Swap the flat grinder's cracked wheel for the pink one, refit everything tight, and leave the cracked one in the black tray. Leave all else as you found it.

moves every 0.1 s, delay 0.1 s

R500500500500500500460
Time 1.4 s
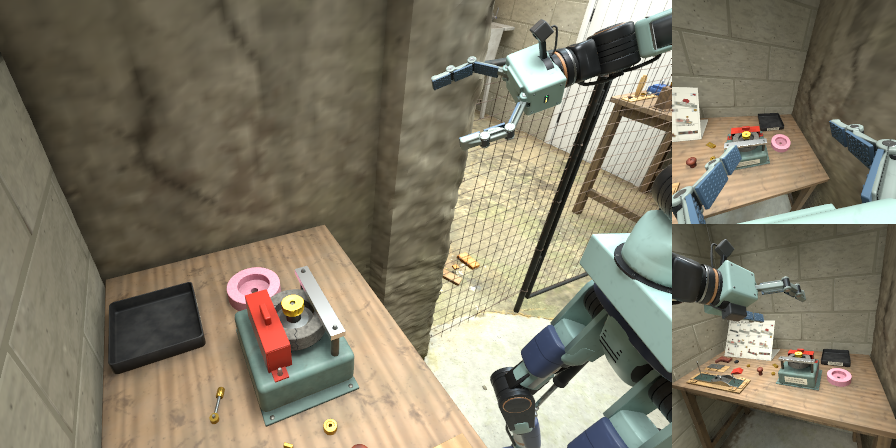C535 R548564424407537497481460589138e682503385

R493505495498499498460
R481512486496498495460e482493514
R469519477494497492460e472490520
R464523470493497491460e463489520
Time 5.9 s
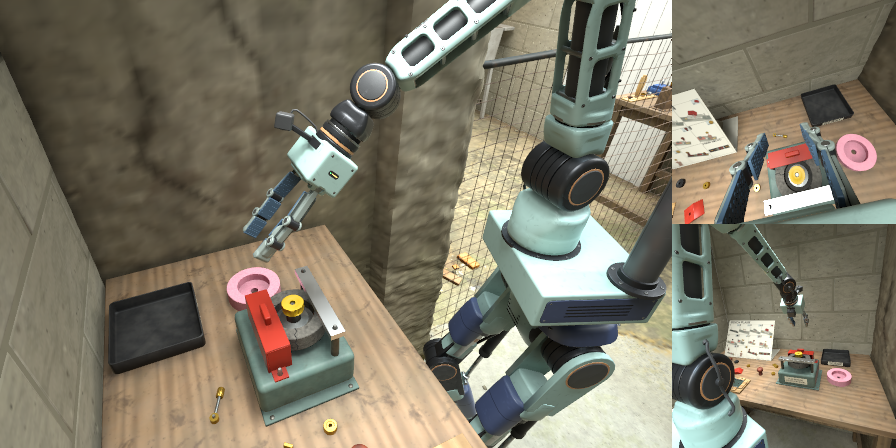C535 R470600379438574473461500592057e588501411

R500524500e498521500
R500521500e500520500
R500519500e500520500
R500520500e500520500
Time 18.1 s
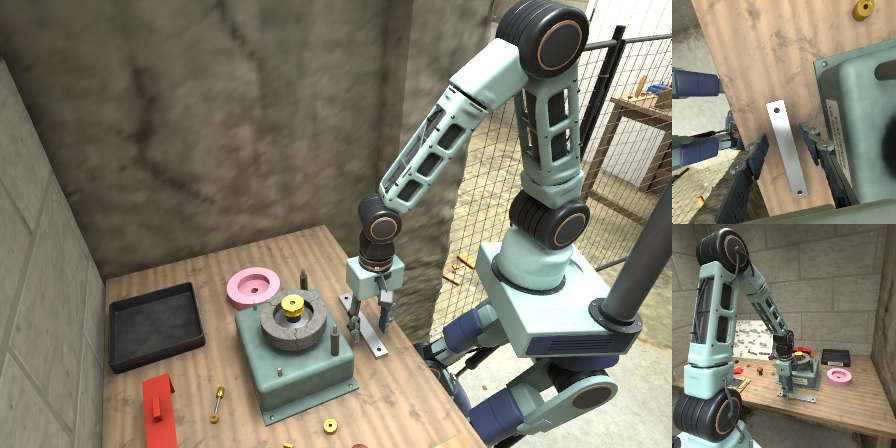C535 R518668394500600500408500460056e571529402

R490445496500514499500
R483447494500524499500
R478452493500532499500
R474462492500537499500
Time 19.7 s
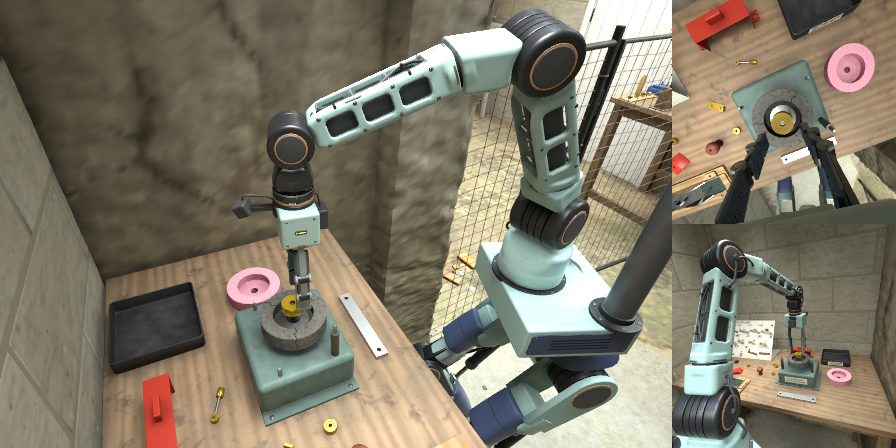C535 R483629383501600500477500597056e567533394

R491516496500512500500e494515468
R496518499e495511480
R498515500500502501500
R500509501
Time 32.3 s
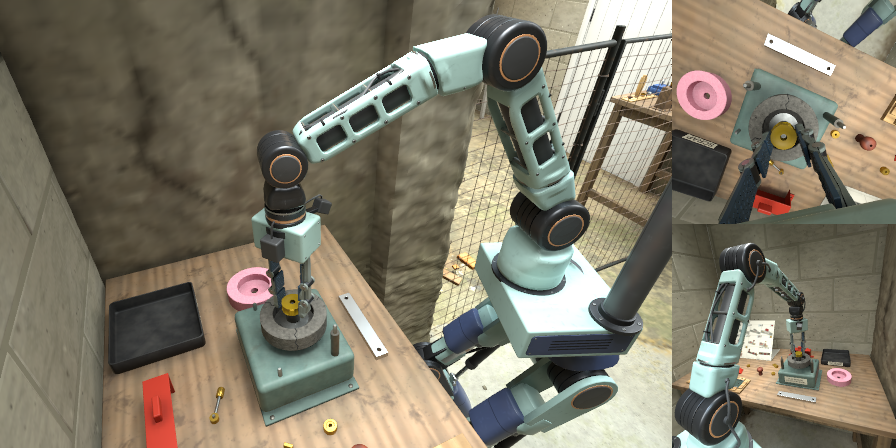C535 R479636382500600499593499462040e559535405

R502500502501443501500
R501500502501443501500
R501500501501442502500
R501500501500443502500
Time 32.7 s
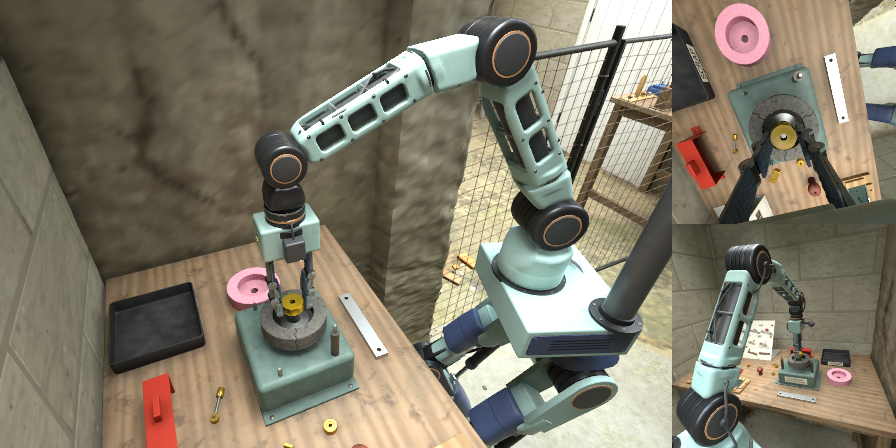C535 R480636382501600499589499546040e557535409

R500500501500443501500
R500500501500443501500
R500500500499442501500
R499500500499444501500
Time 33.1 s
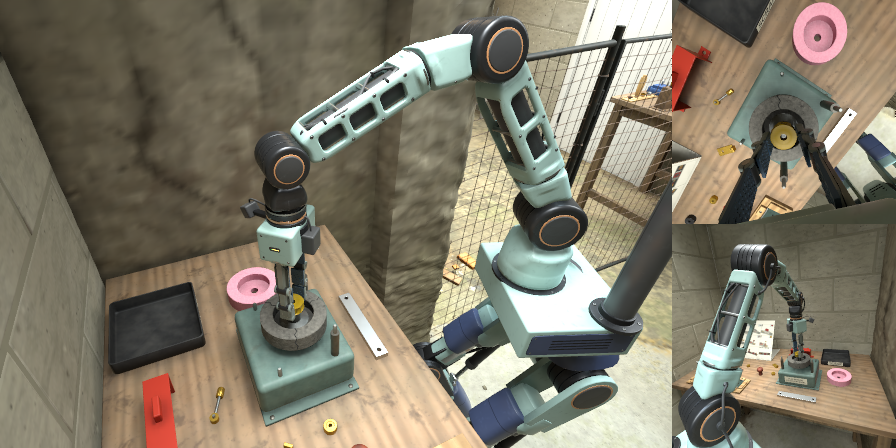C535 R480636383501600500523499597040e556536414

R499500500499462500500
R499500499499485500500
hold
hold
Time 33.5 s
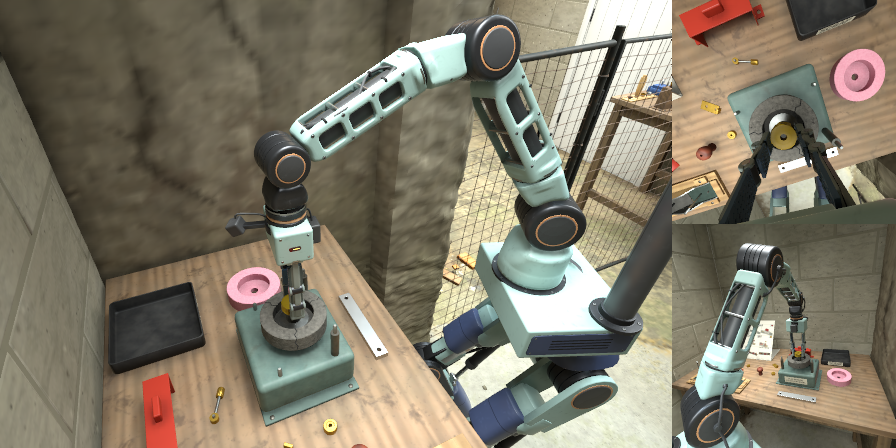C535 R480636383501600500467500595040e555536417

R499500499499501500510
hold
hold
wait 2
R500500499
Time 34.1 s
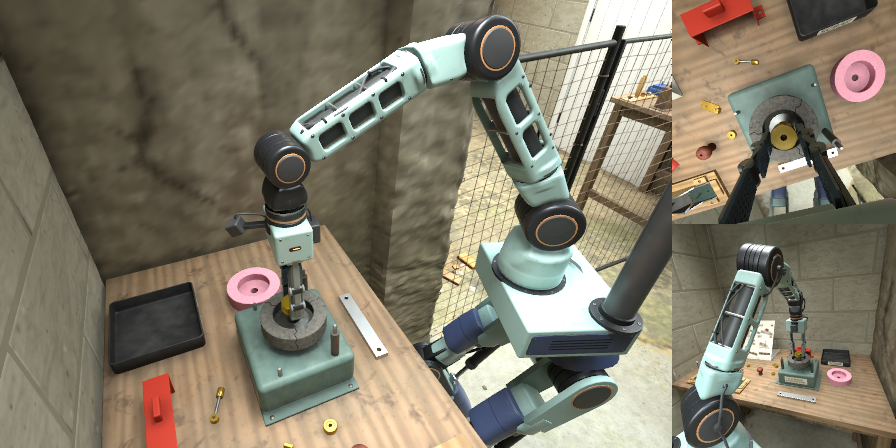C535 R480636383501600500468500595045e555536417

hold
hold
R500500500500509500500
R500500500500531500500
R500500500500550500500
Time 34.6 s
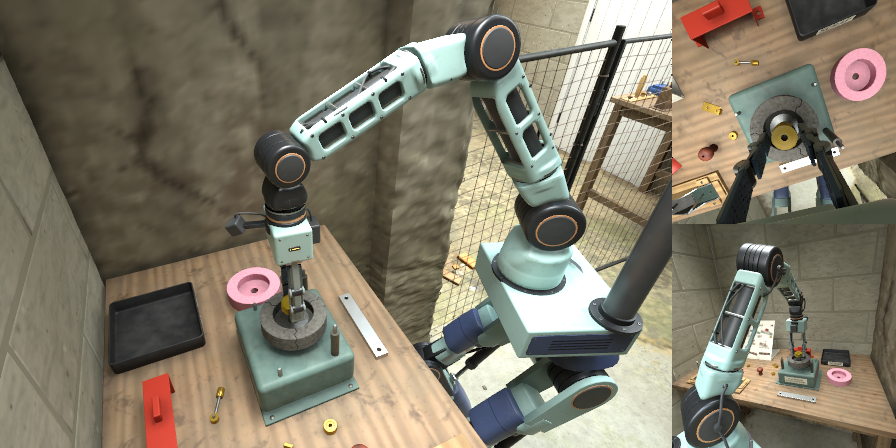C535 R480636383501600500473501596050e555536417

R500500500500557500500
R500500500500556500500
R500500500500558499500
R500500500499557499500
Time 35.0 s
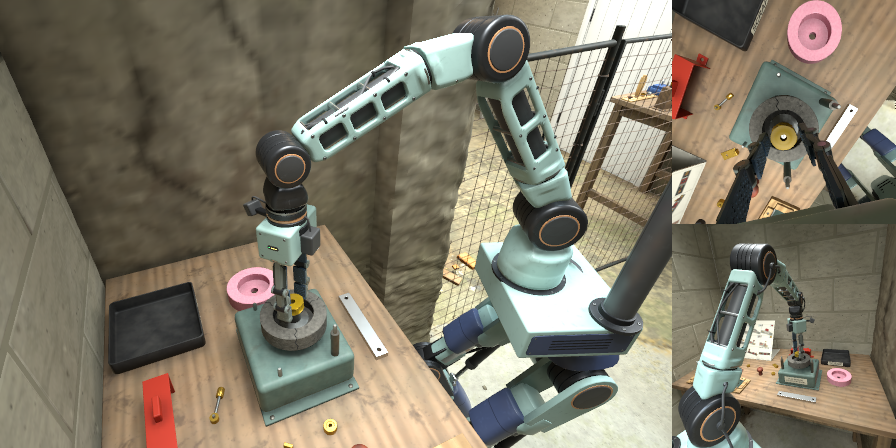C535 R480636383500600500549500587050e557535413

R500500500499557500500
R501500500500557500500
R500500500500558499500
R500500500500557499500
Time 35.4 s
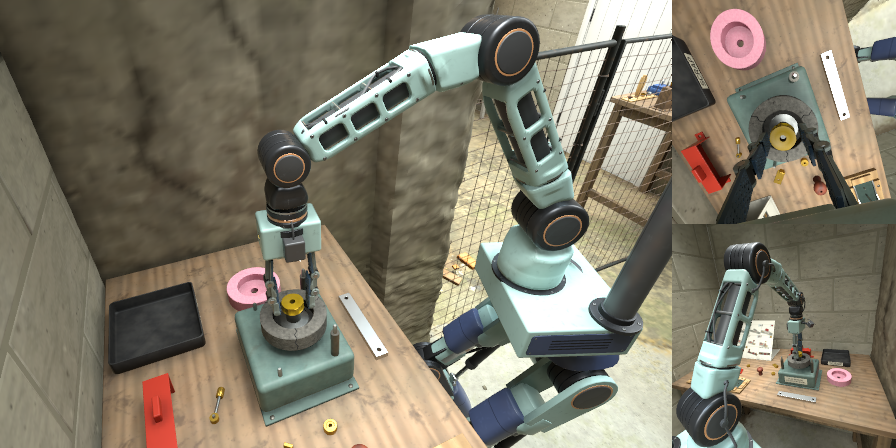C535 R480636383500600499598500518050e558534408

R500500500500558499500
R500499500500557499500
R500500500500558500500
R500500500500558500500
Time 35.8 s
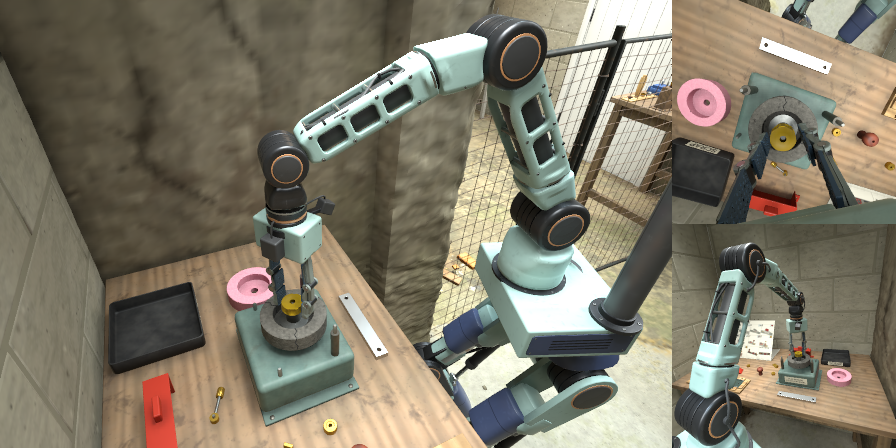C535 R480636383501600500578499438050e559534404

R500500500499557500500
R500500501499557499500
R500500500500558499500
R500500500500557499500
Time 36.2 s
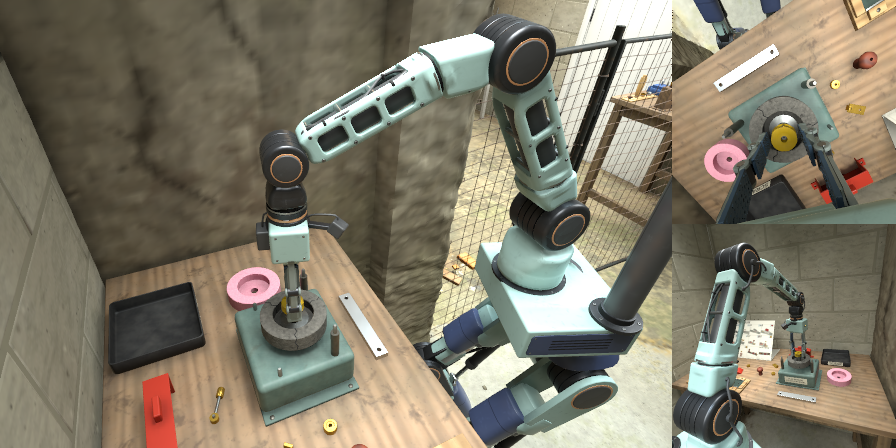C535 R480636383500600499504499400050e561534401

R500500500500557500500e503501487
R500500501500558500500
R500500499500558500500
R500501500499557499500
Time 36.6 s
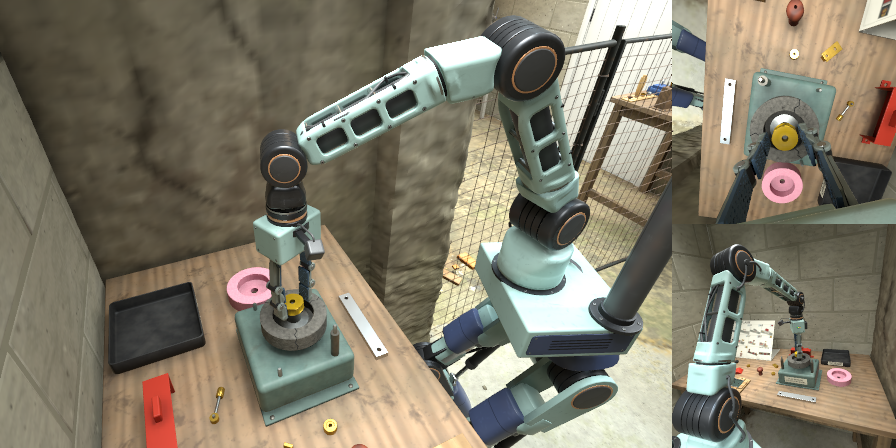C535 R480636383500600500427500432050e562535395

R500501500499558499500
R500500500500558499500
R500500500500557500500
R500500501500557500500
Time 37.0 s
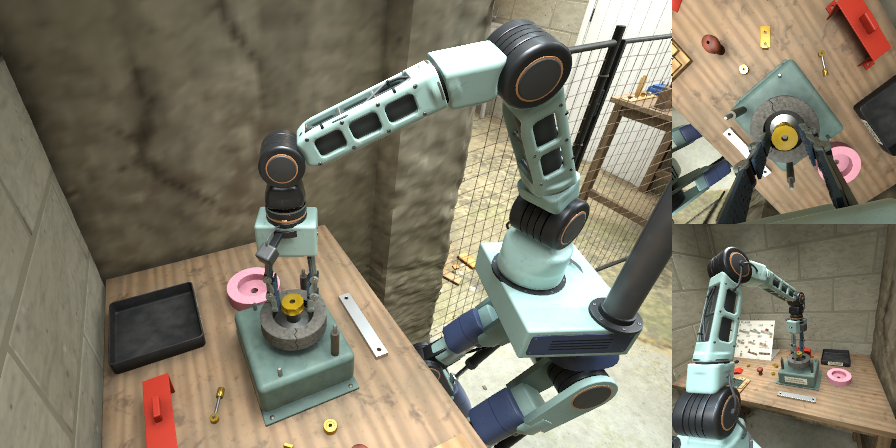C535 R480636383501600500401501511050e562536391

R501500500500557499500
R500500500500558499500
R500500500500557500500
R500500500500548500500
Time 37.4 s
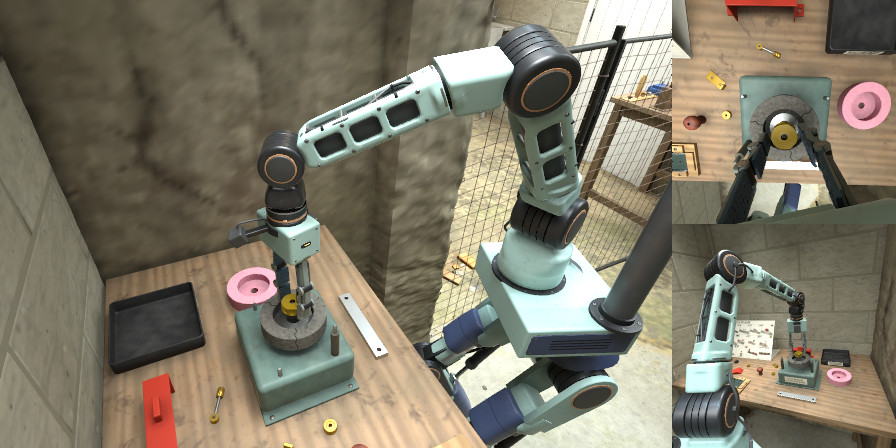C535 R480636383501600500445501583050e563537386

R500500500500526500500
R500500500500508500500
R500500500
hold
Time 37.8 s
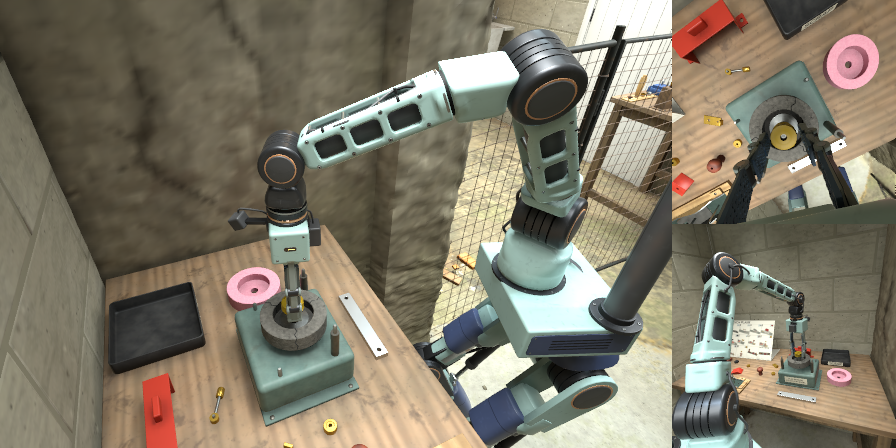C535 R480636383500600500486500599050e564538383

R500500500500500500478
hold
hold
hold
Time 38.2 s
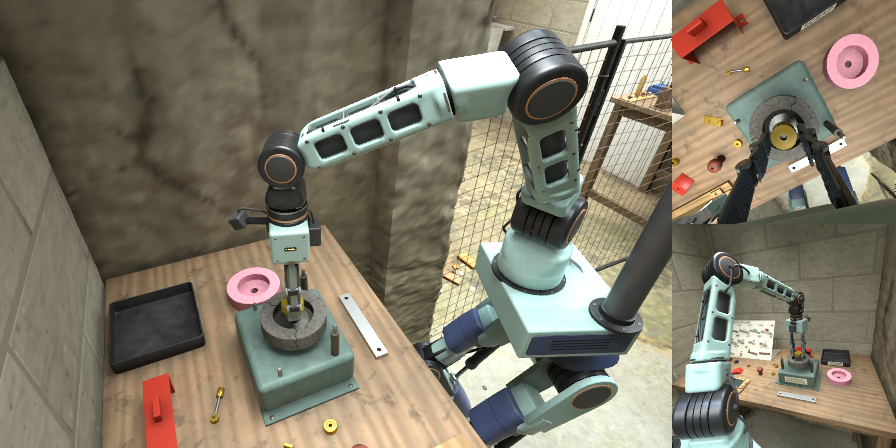C535 R480636383500600500486500599042e564538383

hold
hold
R500501500500491500500
R500501500500469500500
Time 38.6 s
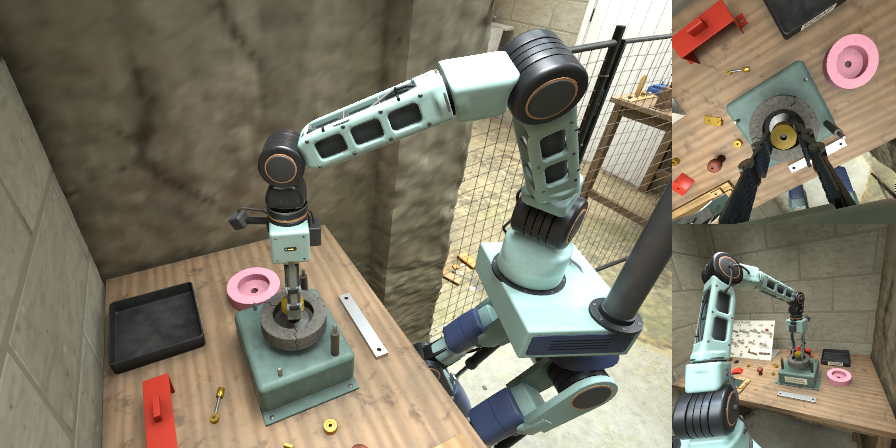C535 R480636383500600500486500599040e564538383

R500500500500450500500
R500500500500443500500
R500500499500443501500
R500500499500442501500
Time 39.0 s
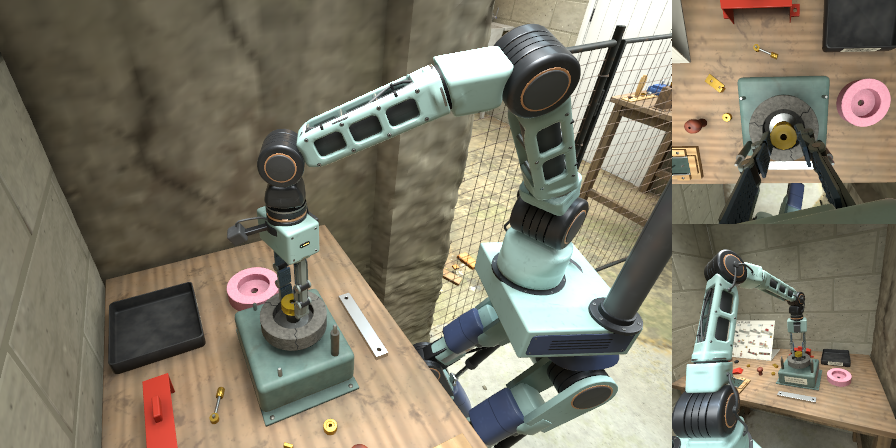C535 R480636383501600500431501572040e563537387

R501500499500443501500
R501500499500442502500
R502500498500443502500
R502500498500443501500
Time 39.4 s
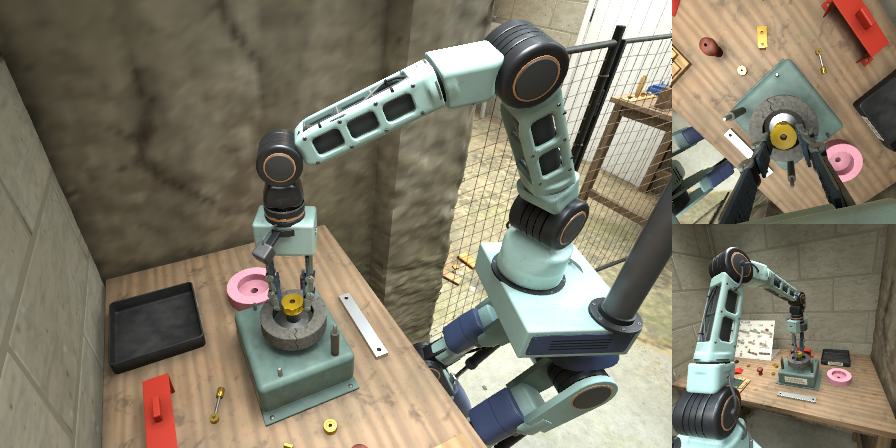C535 R480636383501600500400501494040e562536393

R502500498500443501500
R503500499500443501500
R503500499499442500500
R503500499499442500500
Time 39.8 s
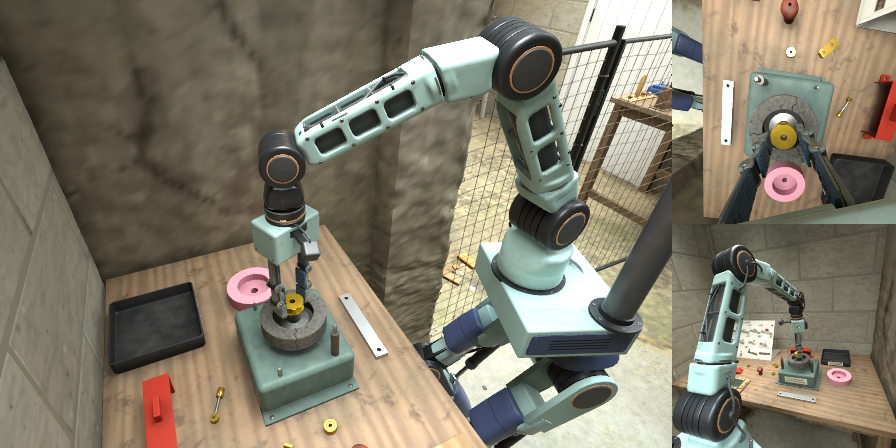C535 R479636383500600501440500420040e561535397

R503500499500443500500e499499507
R503500500500442500500
R503500500500442499500
R503500500501443499500
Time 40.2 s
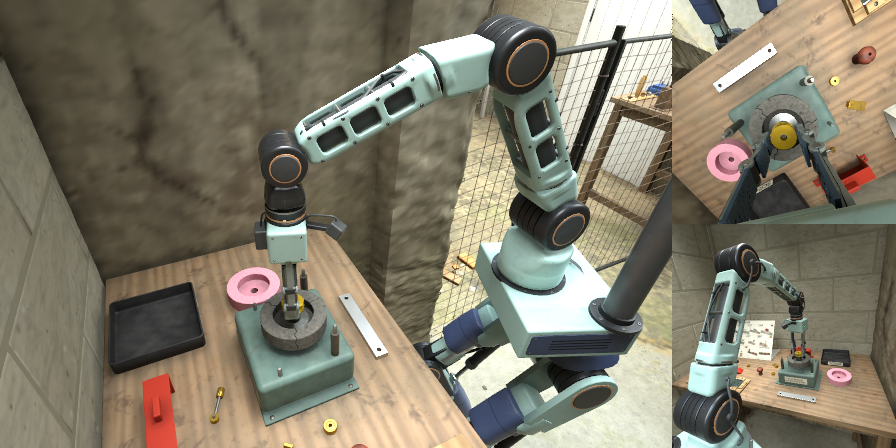C535 R479636383499600500522500402040e560534401

R503500501501443500500
R503500501501443500500
R503500501501443500500
R502500501501442501500
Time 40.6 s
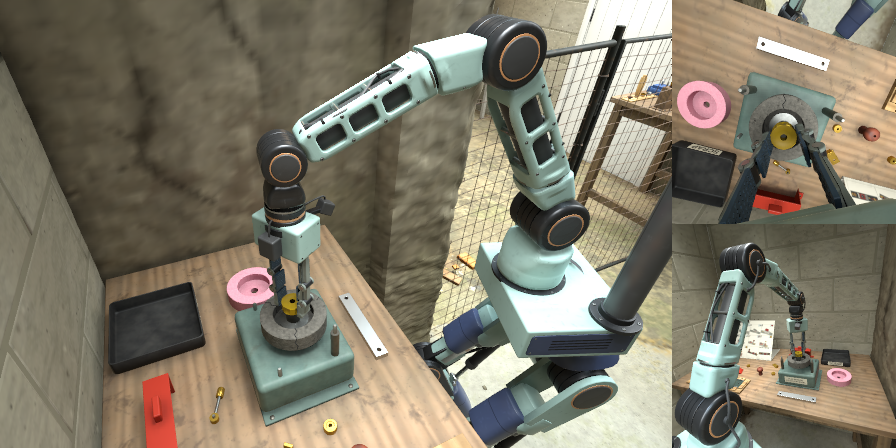C535 R479636382500600499588499452040e559535405

R502500501501442501500
R502500501501443501500
R501500501500442502500
R501499501500443501500
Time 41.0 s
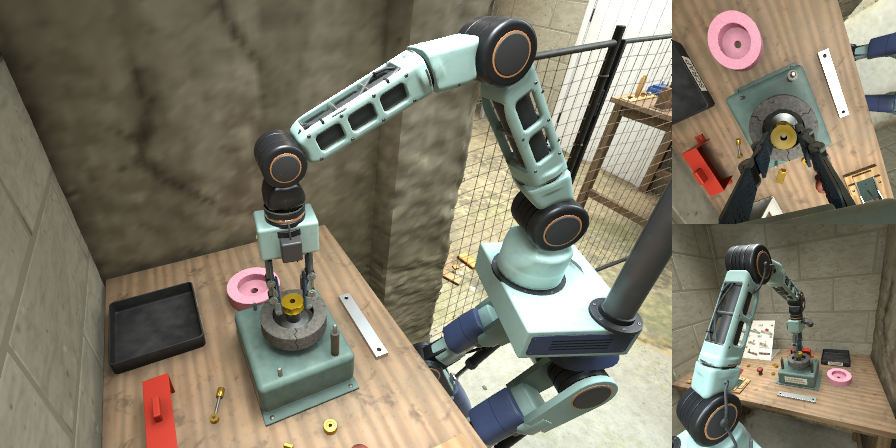C535 R480636382501600500593499537040e557535409

R501499501500443501500
R500498501499443501500
R500498501499442501500
R500497500499442501500
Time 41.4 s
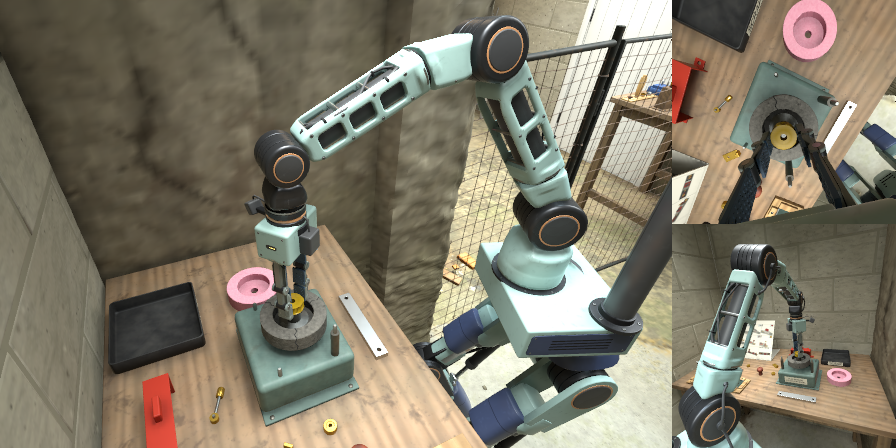C535 R480636382501600500534499594040e556536414

R500498500500452501500
R499500500500473500500
hold
hold
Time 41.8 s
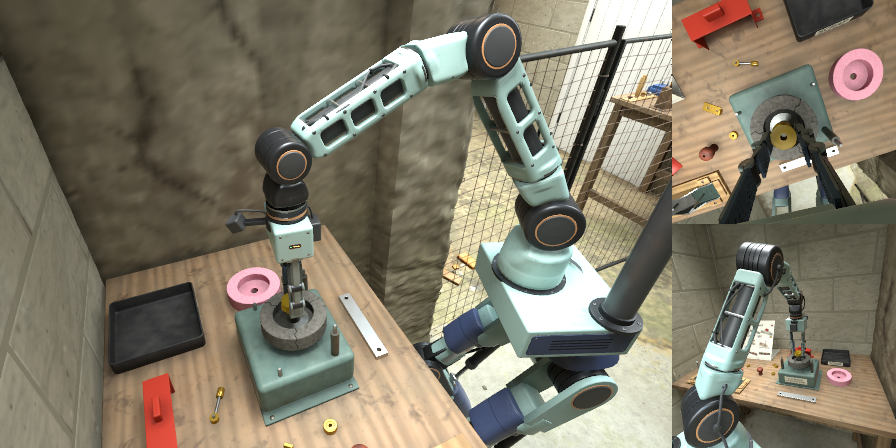C535 R480635383501600500468500595040e555536418

R502484499500502501500
R507470497500505501500
R526473491500517500500
R544488484500530499500
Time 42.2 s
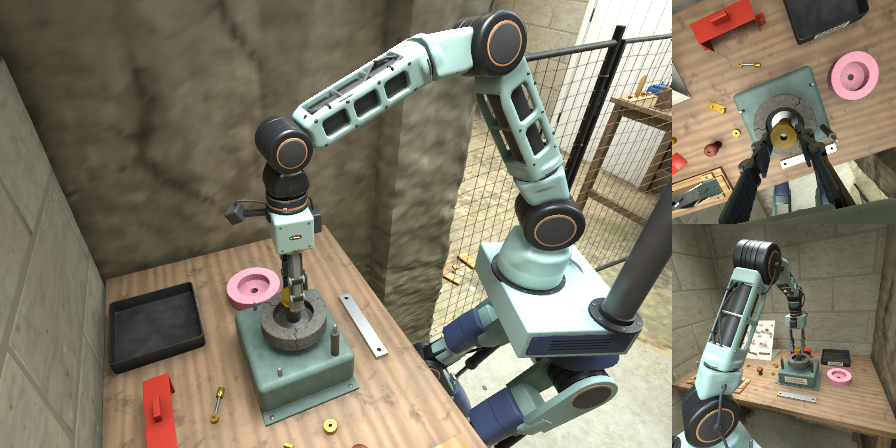C535 R481629382500600499471500596040e559534417

R554503481500536499500
R554513481500537499500
R551523482500536498500
R549530483500534498500
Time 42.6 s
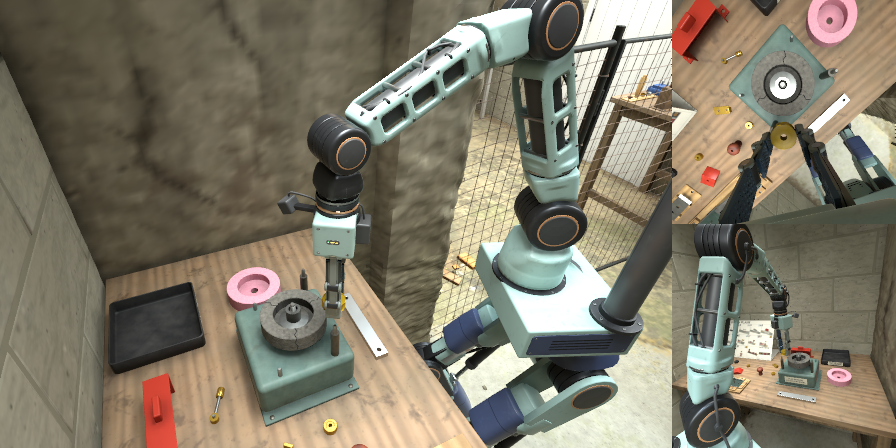C535 R502628374499600500519501598040e575527413

R541538485499529499500
R534545488499524500500
R526552491500519499500
R518554493500513499500
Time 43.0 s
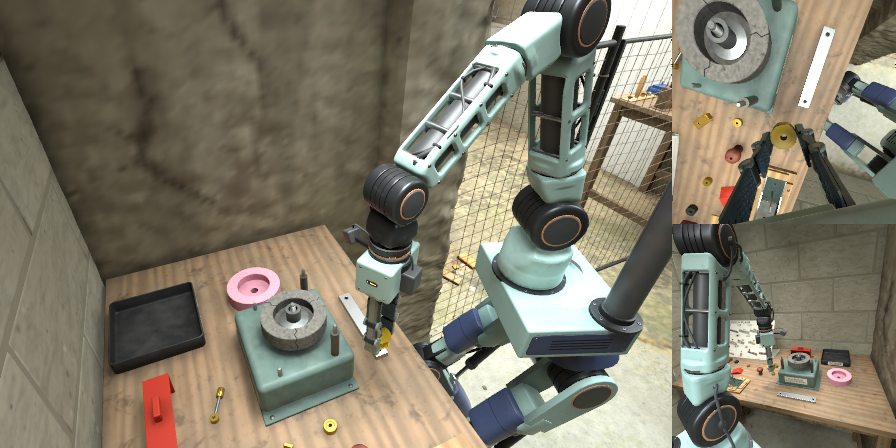C535 R520645367500600500560500580040e580525410

R512554495499508500500
R506548498499504500500
R503534499500502500500
R500520500
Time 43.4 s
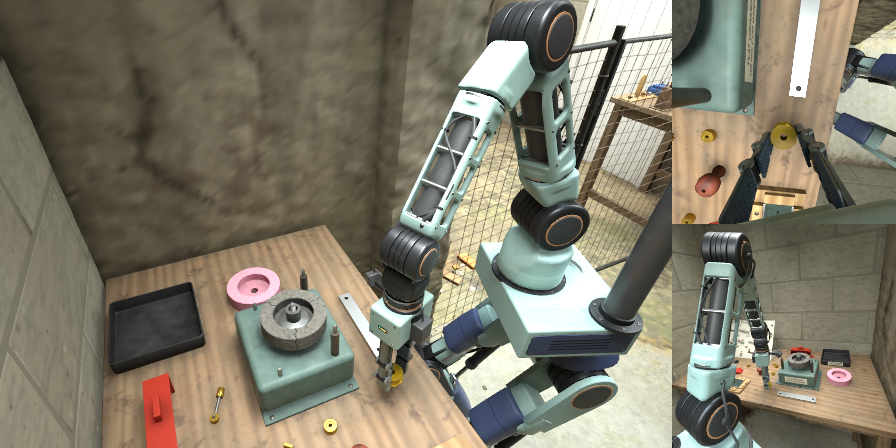C535 R526668365501600500571500571040e567530405

R500508500
hold
hold
R500502501499500500515
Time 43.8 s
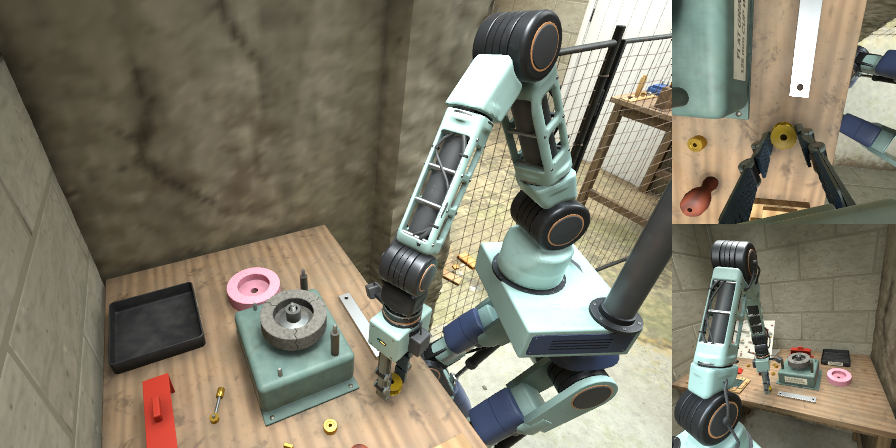C535 R526672365501600500571499570040e563532403

hold
R500500501
R500496501
R500481500500499501500
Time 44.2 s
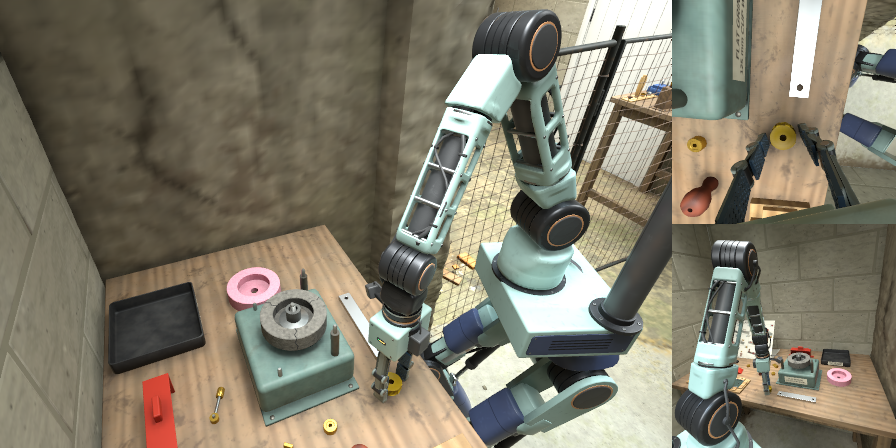C535 R526672365501600500571500570055e563532403

R498464501
R493450502502499503500
R487443505503498505500
R479444507505496509500
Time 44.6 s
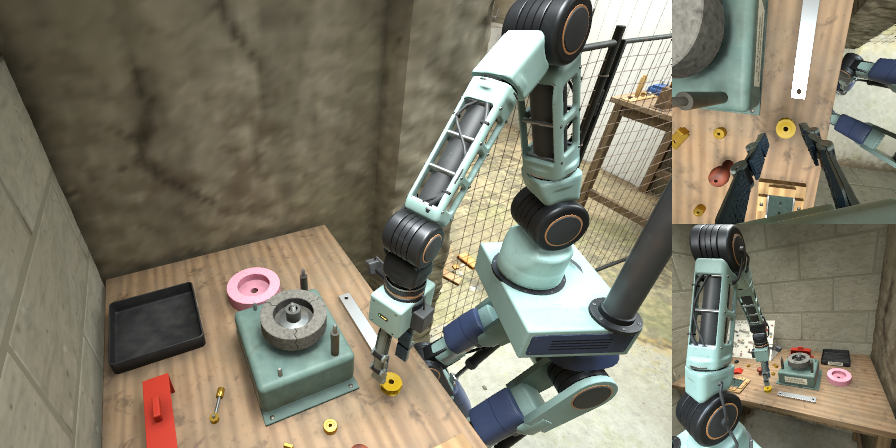C535 R523652366496600502570502572056e579526408

R471448511507494512500
R461453514510493515500
R455460516512492518500
R448467518515491520500
